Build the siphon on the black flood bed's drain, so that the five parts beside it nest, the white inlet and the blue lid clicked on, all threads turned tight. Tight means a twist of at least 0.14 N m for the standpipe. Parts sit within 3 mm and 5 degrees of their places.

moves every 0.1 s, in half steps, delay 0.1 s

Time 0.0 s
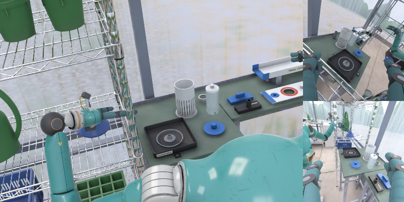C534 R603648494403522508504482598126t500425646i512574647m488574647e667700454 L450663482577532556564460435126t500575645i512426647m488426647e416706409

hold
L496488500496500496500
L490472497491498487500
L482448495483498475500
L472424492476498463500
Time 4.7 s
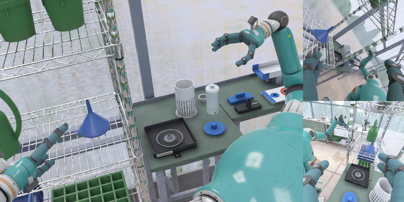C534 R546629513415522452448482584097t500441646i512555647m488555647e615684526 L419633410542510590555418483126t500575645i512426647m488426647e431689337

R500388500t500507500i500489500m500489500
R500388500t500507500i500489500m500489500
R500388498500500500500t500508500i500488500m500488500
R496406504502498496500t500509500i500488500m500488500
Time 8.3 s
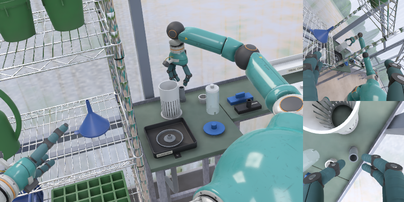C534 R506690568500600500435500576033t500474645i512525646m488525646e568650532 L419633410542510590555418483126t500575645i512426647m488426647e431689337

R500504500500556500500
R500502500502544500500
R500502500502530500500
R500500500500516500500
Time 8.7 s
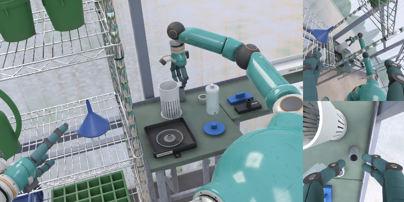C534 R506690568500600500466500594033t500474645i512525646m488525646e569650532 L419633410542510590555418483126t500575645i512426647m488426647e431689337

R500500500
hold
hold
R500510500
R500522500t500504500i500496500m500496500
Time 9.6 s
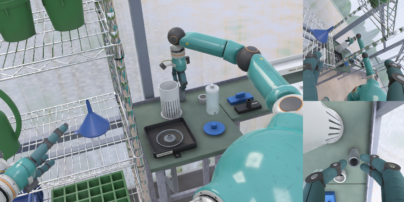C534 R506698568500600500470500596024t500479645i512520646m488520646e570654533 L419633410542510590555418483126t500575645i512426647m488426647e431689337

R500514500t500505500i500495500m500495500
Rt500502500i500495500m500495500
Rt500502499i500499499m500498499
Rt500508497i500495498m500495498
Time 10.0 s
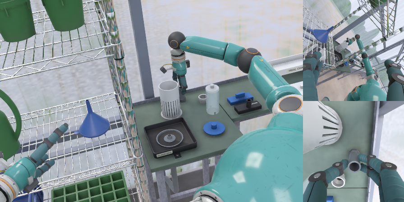C534 R506700568500600500470500596018t500482646i512516646m488517647e570655533 L419633410542510590555418483126t500575645i512426647m488426647e431689337

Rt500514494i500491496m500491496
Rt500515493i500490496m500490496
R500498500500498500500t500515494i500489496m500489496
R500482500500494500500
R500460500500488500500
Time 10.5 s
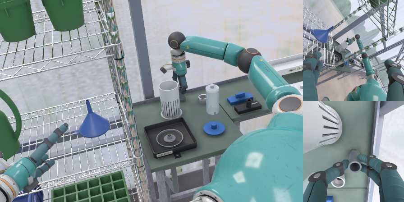C534 R506699568500600500469500595015t500484645i512516646m488516646e570654533 L419633410542510590555418483126t500575645i512426647m488426647e431689337

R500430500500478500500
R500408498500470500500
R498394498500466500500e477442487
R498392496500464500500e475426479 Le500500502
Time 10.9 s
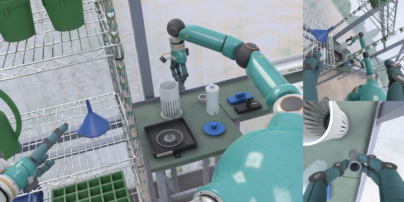C534 R506681568500600500450500587015t500484645i512516646m488516646e567645531 L419633410542510590555418483126t500575645i512426647m488426647e431689337

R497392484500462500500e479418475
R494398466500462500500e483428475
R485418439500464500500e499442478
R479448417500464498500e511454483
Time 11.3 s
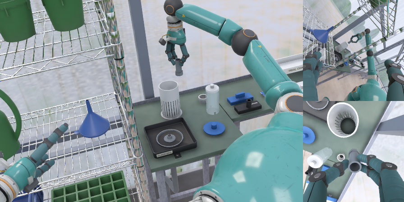C534 R504660560500600500428500570015t500484645i512516646m488516646e564630526 L419633410542510590555418483126t500575645i512426647m488426647e431690337

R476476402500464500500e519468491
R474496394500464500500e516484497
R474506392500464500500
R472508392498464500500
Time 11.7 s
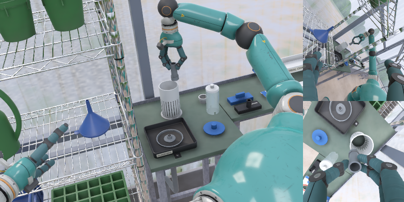C534 R499658538500600501412499548015t500484645i512516646m488516646e567625524 L419633410542510590555418483126t500575645i512426647m488426647e431689337

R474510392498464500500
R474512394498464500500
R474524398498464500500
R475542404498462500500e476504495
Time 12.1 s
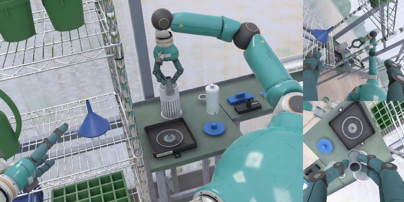C534 R493661515500600501403500522015t500484645i512516646m488516646e563626524 L419633410542510590555418483126t500575645i512426647m488426647e431690337

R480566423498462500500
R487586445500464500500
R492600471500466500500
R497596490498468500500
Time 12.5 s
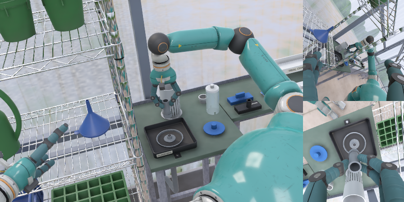C534 R490678503500600501400500495015t500484645i512516646m488516646e559632525 L419633410542510590555418483126t500575645i512426647m488426647e431690337

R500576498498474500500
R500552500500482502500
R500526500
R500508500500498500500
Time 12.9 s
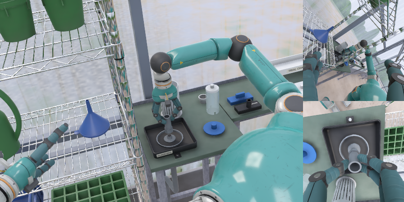C534 R490691502500600500402500481015t500484645i512516646m488516646e559638527 L419633410542510590555418483126t500575645i512426647m488426647e431690337

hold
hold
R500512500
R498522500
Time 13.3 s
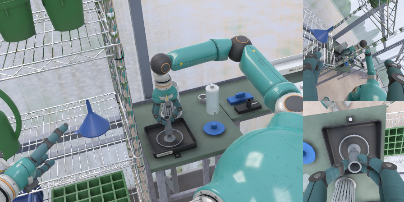C534 R490691502500600500402500481015t500484645i512516646m488516646e559639527 L419633410542510590555418483126t500575645i512426647m488426647e431689337

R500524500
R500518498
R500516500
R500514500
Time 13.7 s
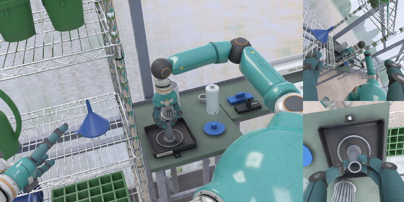C534 R490696502500600500402500481015t500484645i512516646m488516646e559641528 L419633410542510590555418483126t500575645i512426647m488426647e431690337

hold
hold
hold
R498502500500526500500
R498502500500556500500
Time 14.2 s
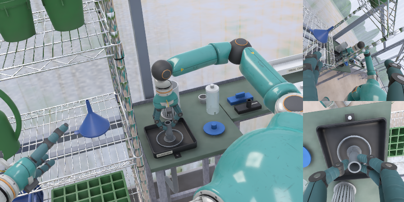C534 R490697502500600500401500483015t500484645i512516646m488516646e559641528 L419633410542510590555418483126t500575645i512426647m488426647e431690337

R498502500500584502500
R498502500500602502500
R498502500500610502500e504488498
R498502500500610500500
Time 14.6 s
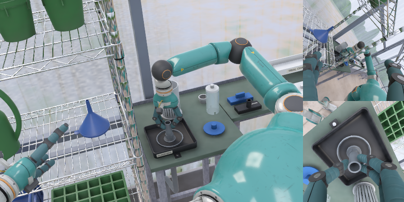C534 R490697502500600500411500546015t500484645i512515646m488516646e559640528 L419633410542510590555418483126t500575645i512426647m488426647e431689337

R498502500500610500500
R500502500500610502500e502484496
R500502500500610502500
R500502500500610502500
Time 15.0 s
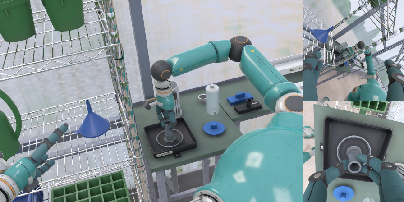C534 R489697502499600500472500596015t500484645i512515646m488516646e559637527 L419633410542510590555418483126t500575645i512426647m488426647e431689337

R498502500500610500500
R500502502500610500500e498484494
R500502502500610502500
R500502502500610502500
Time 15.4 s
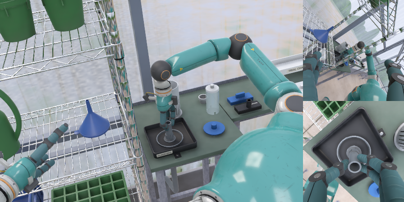C534 R489697502500600500550500586015t500484645i512515646m488516646e559634526 L419633410542510590555418483126t500575645i512426647m488426647e431690337

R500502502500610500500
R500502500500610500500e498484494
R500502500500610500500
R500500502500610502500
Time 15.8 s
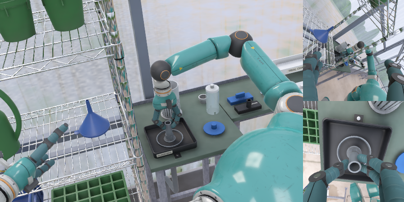C534 R489697502500600500597500523015t500484645i512515646m488516646e559631525 L419633410542510590555418483126t500575645i512426647m488426647e431689337

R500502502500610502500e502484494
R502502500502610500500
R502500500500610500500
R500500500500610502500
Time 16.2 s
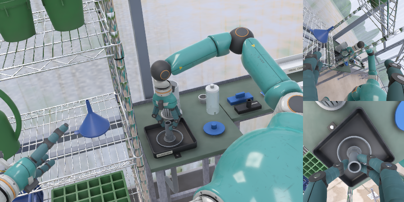C534 R489697502500600501584500445015t500484645i512515646m488516646e559628524 L419633410542510590555418483126t500575645i512426647m488426647e431690337

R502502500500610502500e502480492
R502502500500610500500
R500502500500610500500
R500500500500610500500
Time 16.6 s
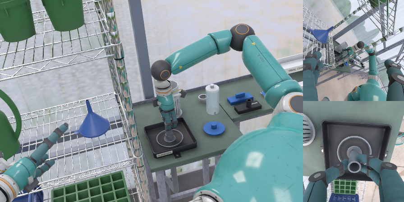C534 R489697502500600500517500402015t500484645i512515646m488516646e559625522 L419633410542510590555418483126t500575645i512426647m488426647e431689337

R500500500500610502500e501480490
R500502500502608502500t500510496i500493498m500492497
R500502500502592500500t500504499i500497499m500497499
R500500500500572500500t500499500i500501500m500501500
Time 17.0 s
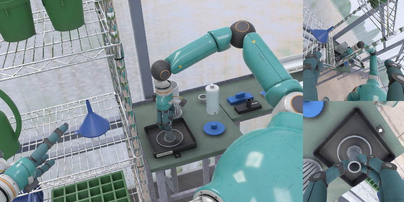C534 R490697502500600500442500418015t500483645i512516646m488516646e559621520 L420633410542510590555418483126t500575645i512426647m488426647e431689337

R500502500500542500500t500498500i500502500m500502500
Rt500497500i500503500m500503500
Ri500503500m500503500
hold
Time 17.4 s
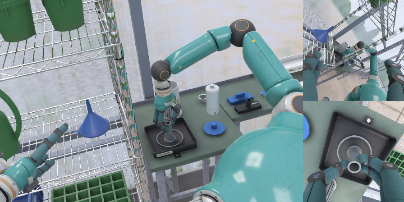C534 R490697502501600500423501436021t500480645i512518646m488519646e559620519 L419633410542510590555418483126t500575645i512426647m488426647e431690337

R500498500500496500500t500498500i500502500
R500498500500474500500m500501500
R500500500500446500500i500501500
R500502500498420500500t500499500i500501500e502510506
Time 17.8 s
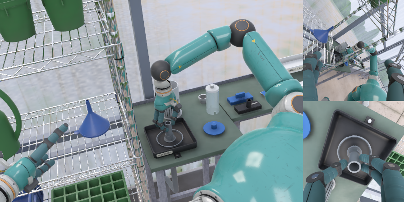C534 R490697502501600500433500426025t500478645i512520646m488521646e559621520 L419633410542510590555418483126t500575645i512426647m488426647e431689337

R500500500498402500500
R498500500500394498500m500501500
R498500500500392498500
R498500500500392500500
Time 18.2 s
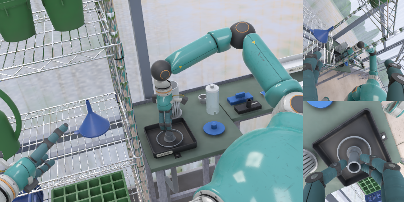C534 R489697502501600500498500400026t500478645i512521646m488521646e559625522 L419633410542510590555418483126t500575645i512426647m488426647e431689337

R500500500500392500500e502512506
R500500500500392498500
R498500498500392498500
R498502498500392500500
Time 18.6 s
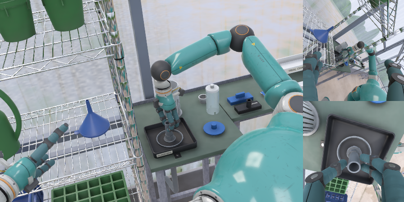C534 R489697502500600500570500429027t500478645i512521646m488522646e559628523 L419633410542510590555418483126t500575645i512426647m488426647e431690337

R500502500500392500500
R500500500500392498500e500510504
R500500500500392498500
R500500498500392498500
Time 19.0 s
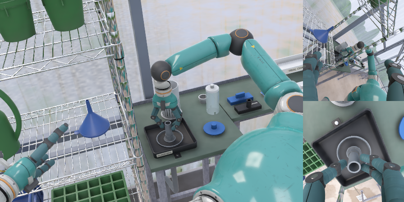C534 R489697502500600501600500501027t500478645i512521646m488522646e559631525 L419633410542510590555418483126t500575645i512426647m488426647e431689337

R502500500500392500500
R502500500498392500500e502510504
R500500500500392498500
R500500498500392498500
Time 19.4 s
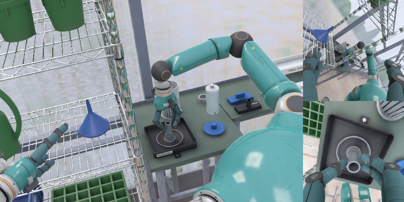C534 R489697502500600500569500572027t500478645i512521646m488522646e559634526 L419633410542510590555418483126t500575645i512426647m488426647e431690337

R500500498500392500500
R502500500500392500500
R502500500500392498500e498508502
R500502500500392498500
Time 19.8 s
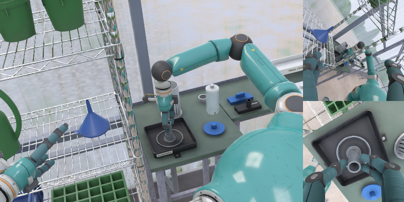C534 R490697502499600500496500600027t500478645i512521646m488522646e559638527 L419633410542510590555418483126t500575645i512426647m488426647e431689337

R500500500498392498500
R500500500498392498500
R500500500500392500500t500504500i500497500m500496500e500508502
R500500502500392500500t500505500i500496500
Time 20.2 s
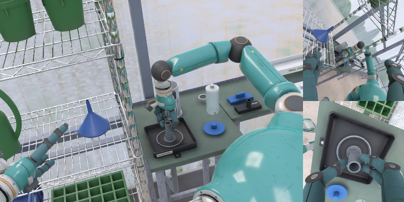C534 R489697502500600499426500567027t500478645i512521646m488522646e559640528 L419633410542510590555418483126t500575645i512426647m488426647e431690337

R500500502500394500500t500505500m500496500
R500500500500410500500t500501500i500496500m500496500
R500500500500434498500t500499500i500496501m500496501
R500500500500488498500i500496500m500496500
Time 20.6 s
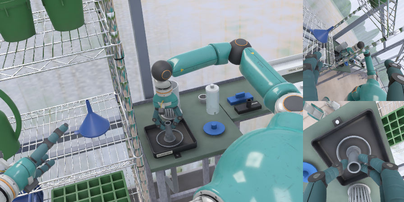C534 R490697502500600500400500503019t500481646i512517646m488517646e559643528 L419633410542510590555418483126t500575645i512426647m488426647e431689337

R500502500500540500500t500504499i500499500m500499500e500490496
R500502500500580502500t500510497i500496498m500496498
R502500500500602502500t500515494i500493497m500491496
R500500500500608500500t500511496i500494498m500492497
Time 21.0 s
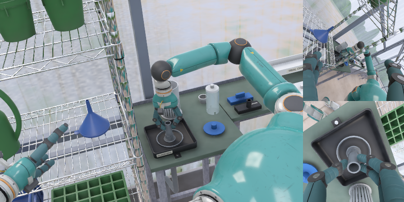C534 R490697502500600500407500537016t500482645i512515646m488516647e559641528 L419633410542510590555418483126t500575645i512426647m488426647e431689337

R498500500500610500500t500511496i500492497m500491497e500486496
R500500500500610500500t500512496i500491497m500490497
R500498500502610502500t500511496i500493497m500491497
R500500502502610502500i500492497e502484496
